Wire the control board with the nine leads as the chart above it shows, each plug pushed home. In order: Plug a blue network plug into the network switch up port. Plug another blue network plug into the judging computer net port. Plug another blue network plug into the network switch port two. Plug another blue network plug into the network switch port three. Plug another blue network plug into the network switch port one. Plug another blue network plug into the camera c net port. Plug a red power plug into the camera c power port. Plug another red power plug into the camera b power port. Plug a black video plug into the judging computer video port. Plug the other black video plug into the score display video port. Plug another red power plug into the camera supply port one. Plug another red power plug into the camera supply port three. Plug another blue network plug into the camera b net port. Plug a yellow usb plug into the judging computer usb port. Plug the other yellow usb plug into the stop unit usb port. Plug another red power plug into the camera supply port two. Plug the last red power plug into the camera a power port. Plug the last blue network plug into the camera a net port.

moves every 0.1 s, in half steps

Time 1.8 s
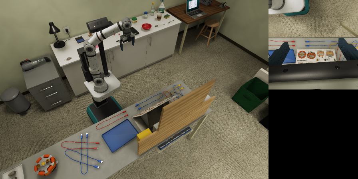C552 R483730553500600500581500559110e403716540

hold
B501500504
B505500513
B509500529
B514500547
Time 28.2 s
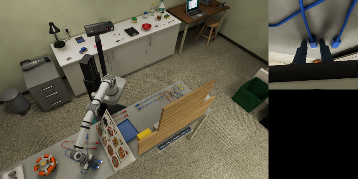C552 R421867334555582483530500595027e410801433

hold
hold
hold
hold
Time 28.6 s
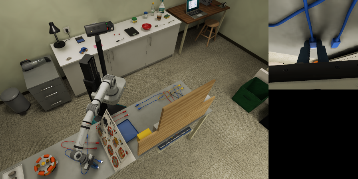C552 R421867335555582483529500596014e410801433

hold
hold
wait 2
R503510497500500500510
R503510497500500500509
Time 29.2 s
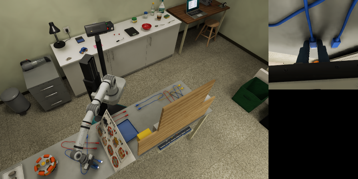C552 R421867335555582483529500596017e410801433

hold
hold
R503508503
R498504504
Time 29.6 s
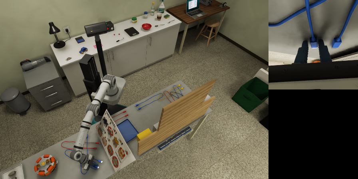C552 R421867334555582483529501596022e410801433

R493500506
R491500505502500501500
R492504503
hold
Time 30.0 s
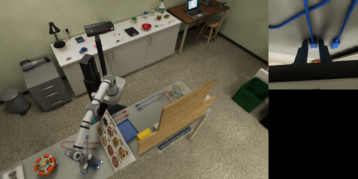C552 R420867335555582483529500596023e409801433

hold
R499504502500500500477
hold
hold
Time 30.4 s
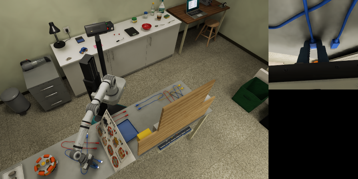C552 R420867335555582483529500596014e409800433

hold
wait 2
R500498500
R501490498
R501470498
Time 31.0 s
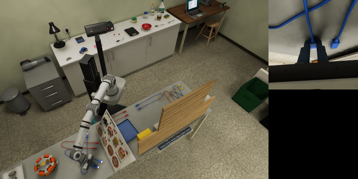C552 R420867335555582483529500596014e409800433

R502444496498502499500
R506400492497508497500
R511362489496512494500
R516340492495514491500
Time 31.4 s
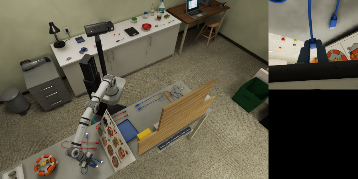C552 R421848333556580479534501594014e410790435

R519340495494514489500
R522342500493514486500
R522342505493514486500
R523346512493516486500
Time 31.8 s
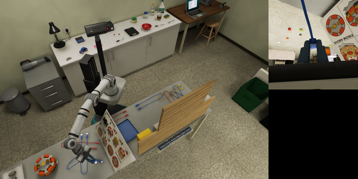C552 R424820333559575471542502591014e412773442

R524348514494516489500
R524346516494520489500
R519342512493526491500
R510340502490540494500
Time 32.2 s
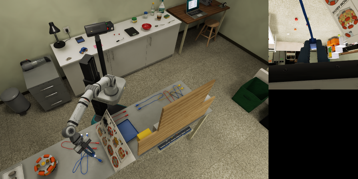C552 R429789336560569459554502584014e415756451

R500340489486552498500
R488342478479562498500
R475340470473568497500
R470338468464568494500
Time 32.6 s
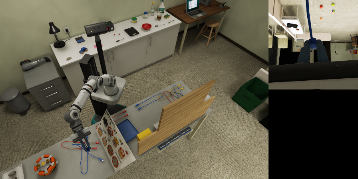C552 R428752333538559429585510552014e421743463

R470334473456564492500
R477332482448554489500
R482328497447546487500
R476328521448536485500
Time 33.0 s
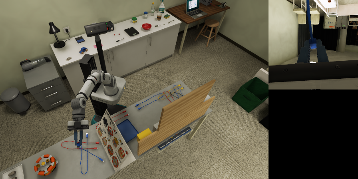C552 R423718329508529405598513512014e427735471

R468330541450528486500
R453348561458522487500
R445370570467518486500
R443400576479516489500
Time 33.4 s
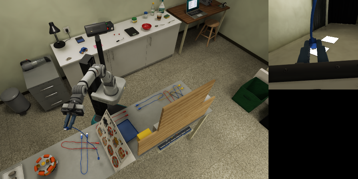C552 R414687340493500400600503493014e428729481

R443426576488514493500
R444460572502510494500
R444486568510508496500
R440500572517508496500
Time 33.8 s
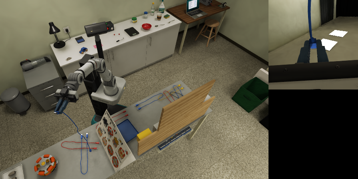C552 R404677354486497401599498486014e427723493

R437502584521508496500
R426500601526508495500
R417500613528506494500
R424498622526502494500
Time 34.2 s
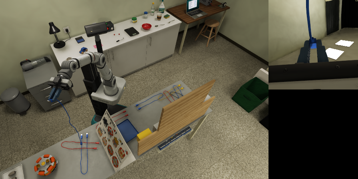C552 R388677375480515403598498480014e425720505

R442496630526498494500
R467496631524492495500
R486494622521490496500
R498496577514492497500
